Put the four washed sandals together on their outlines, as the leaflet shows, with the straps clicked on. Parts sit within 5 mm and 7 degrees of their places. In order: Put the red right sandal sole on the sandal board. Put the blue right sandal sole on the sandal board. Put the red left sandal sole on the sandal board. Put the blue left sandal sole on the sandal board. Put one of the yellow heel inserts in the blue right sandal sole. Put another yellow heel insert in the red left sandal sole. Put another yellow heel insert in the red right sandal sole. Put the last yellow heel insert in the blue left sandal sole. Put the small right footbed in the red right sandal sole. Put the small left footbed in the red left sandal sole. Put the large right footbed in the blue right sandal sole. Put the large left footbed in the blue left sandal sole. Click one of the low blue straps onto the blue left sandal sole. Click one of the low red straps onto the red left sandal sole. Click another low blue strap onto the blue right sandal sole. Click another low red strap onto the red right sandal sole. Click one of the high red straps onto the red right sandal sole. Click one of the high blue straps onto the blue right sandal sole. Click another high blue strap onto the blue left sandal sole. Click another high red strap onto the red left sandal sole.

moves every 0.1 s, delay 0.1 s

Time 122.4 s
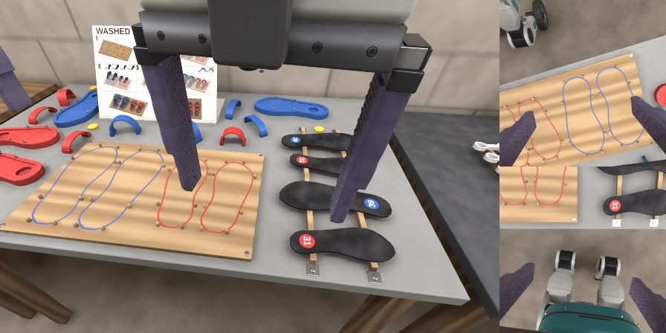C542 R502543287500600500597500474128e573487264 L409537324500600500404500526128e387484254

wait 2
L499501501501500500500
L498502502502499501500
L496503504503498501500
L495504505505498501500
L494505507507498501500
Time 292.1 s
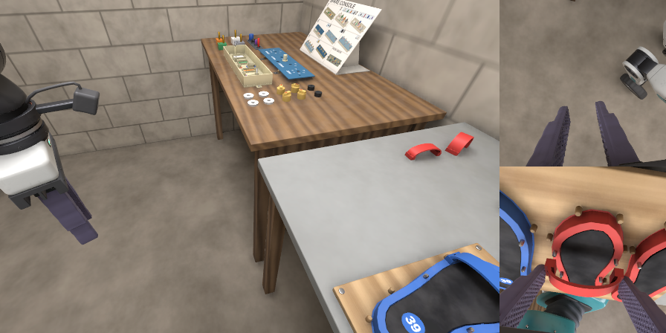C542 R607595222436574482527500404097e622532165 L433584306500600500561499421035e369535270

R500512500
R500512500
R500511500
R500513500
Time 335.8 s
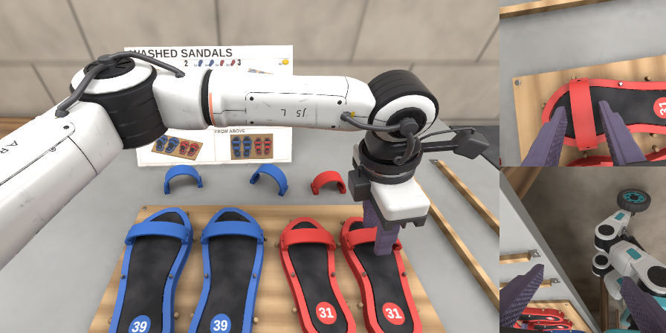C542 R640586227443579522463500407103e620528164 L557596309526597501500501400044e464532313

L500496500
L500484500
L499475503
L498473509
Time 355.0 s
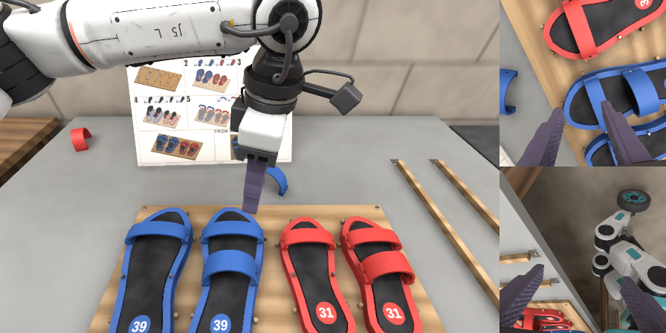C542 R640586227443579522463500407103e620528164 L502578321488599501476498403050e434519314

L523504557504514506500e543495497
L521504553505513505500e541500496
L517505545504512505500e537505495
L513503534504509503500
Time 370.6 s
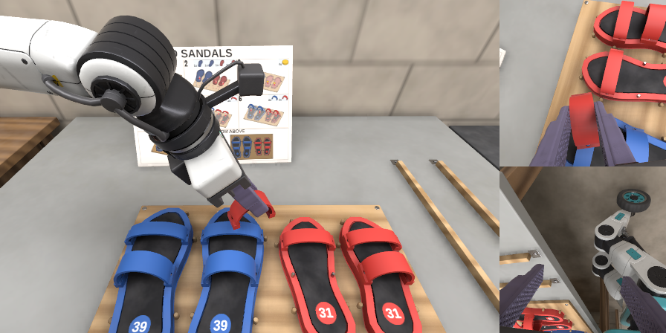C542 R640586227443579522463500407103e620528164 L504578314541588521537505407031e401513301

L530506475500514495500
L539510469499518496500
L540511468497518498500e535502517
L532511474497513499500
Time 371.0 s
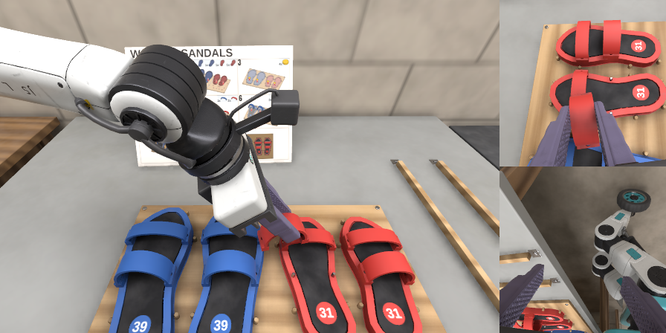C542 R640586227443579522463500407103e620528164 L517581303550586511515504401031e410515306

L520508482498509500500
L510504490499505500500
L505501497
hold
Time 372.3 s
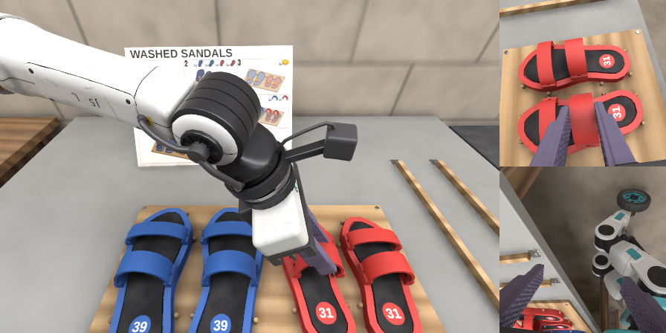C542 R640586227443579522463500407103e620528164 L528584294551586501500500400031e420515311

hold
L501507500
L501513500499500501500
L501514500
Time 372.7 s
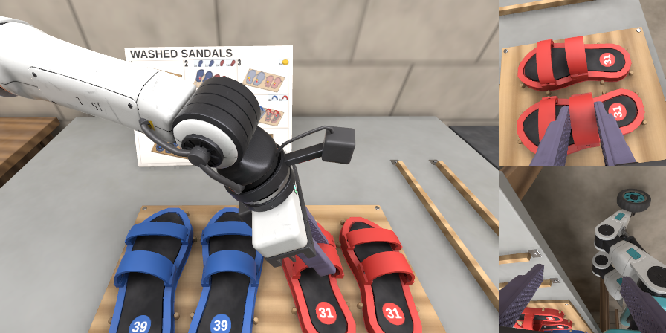C542 R640586227443579522463500407103e620528164 L528586295551586500500500400031e421516311

L500512500
L500512500
L500512500
L500511500
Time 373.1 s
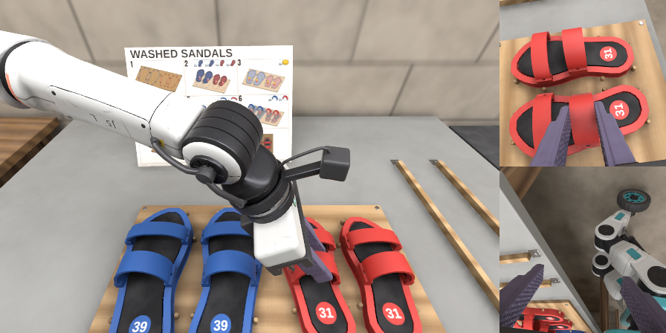C542 R640586227443579522463500407103e620528164 L528592295551586500500500400031e422519312

L499512500
L499513500
hold
L499509500
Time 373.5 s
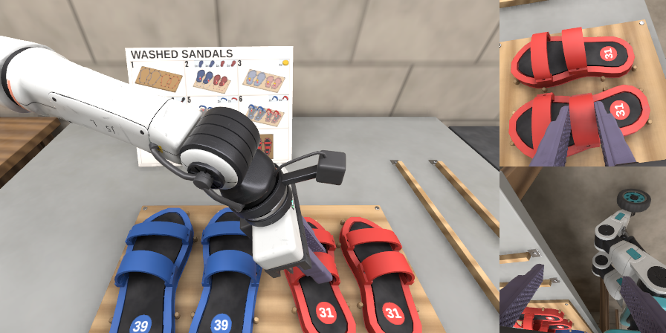C541 R640586227443579523463500407103e620528164 L528592295552585500500500400031e422520313

L499506500
L499504500
L500502500
L500501500
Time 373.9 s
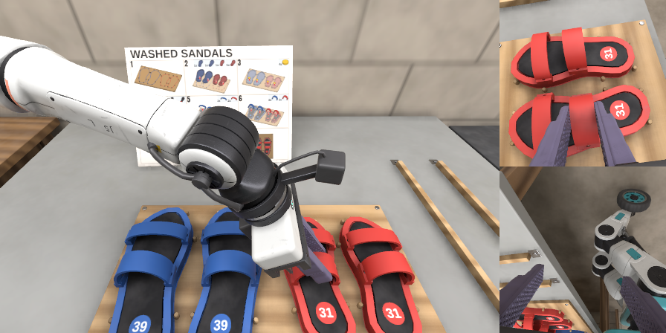C542 R640586227443579522463500407103e620528164 L528592295552585500500500400031e421520312

hold
hold
L499501500500500501519
hold
hold
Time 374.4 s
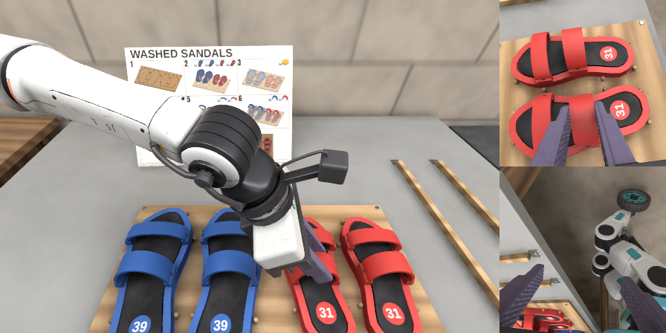C542 R640586227443579522463500407103e620528164 L528592295551586500500500400031e422520312

hold
hold
hold
L501493500e500492498
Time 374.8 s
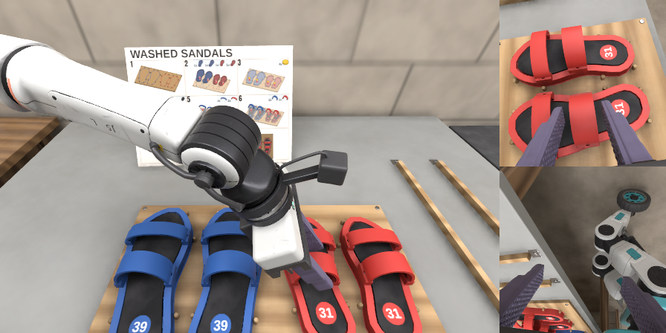C542 R640586227443579522463500407103e620528164 L528592294551586500500500400050e422520312

L500480500
L497468501500500501500
L490462502500500503500
L477464504499500506500
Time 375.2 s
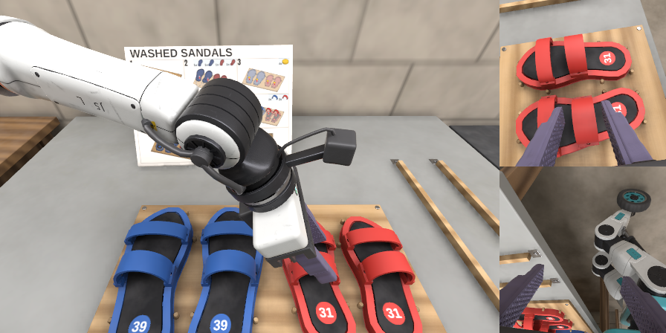C542 R640586227443579522463500407103e620528164 L527584295550586500500500400050e421515310

L460470507499500510500
L446480509500500514500
L437489510500500517500e472491484
L433495510500500518500e472494483
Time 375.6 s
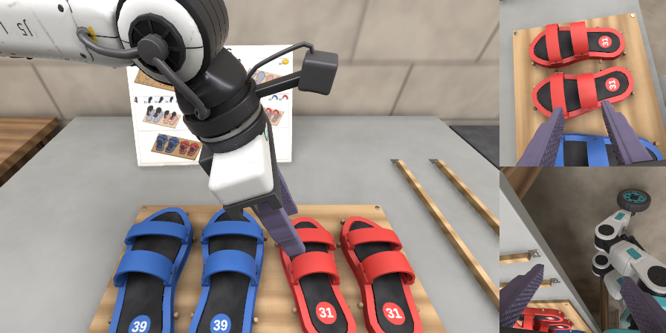C542 R640586227443579522463500407103e620528164 L511571297538592500501500400050e411510305

L431497511500500519500e474498484
L435498511500501518500e478501486
L443498510500500516500e482501488
L456499507500500513500
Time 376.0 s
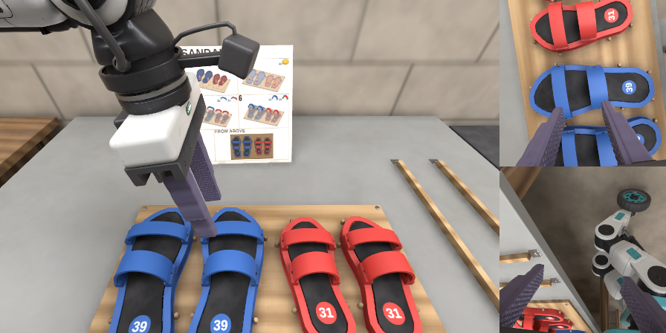C542 R640586227443579522463500407103e620528164 L483569302514599500500500400050e399509298

L471499505500500509500
L484500503500500505500
L493500501500500503500
hold
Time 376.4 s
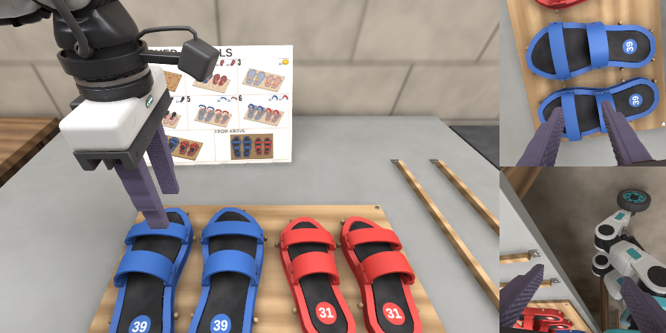C542 R640586227443579522463500407103e620528164 L469568304501600500500500400050e394510295

hold
hold
hold
hold
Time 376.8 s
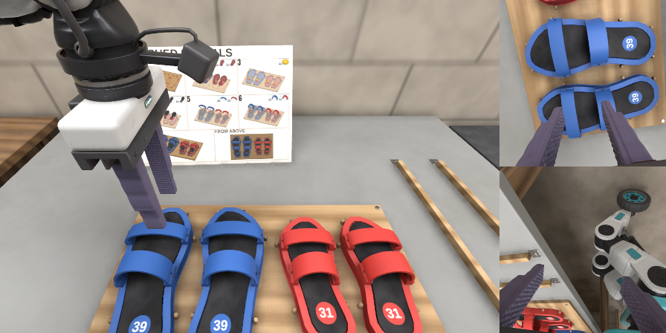C542 R640586227443579522463500407103e620528164 L469568304500600500500500400050e395509295

hold
hold
hold
hold
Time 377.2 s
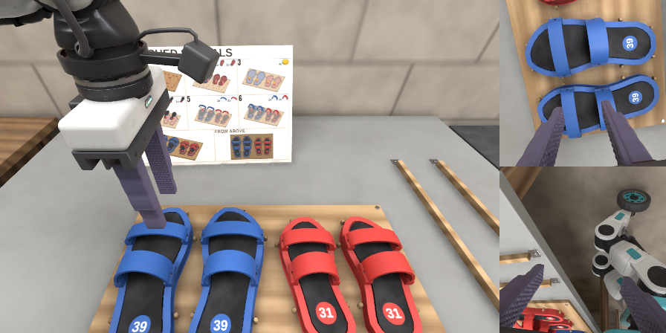C542 R640586227443579522463500407103e620528164 L469568304500600500500500400050e395509295

hold
hold
hold
hold
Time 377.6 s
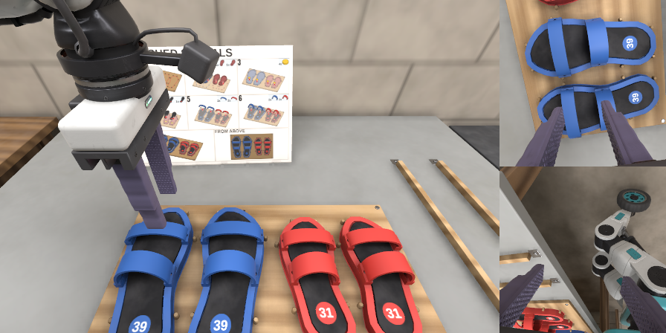C542 R640586227443579522463500407103e620528164 L469568304500600500500500400050e395509295

done
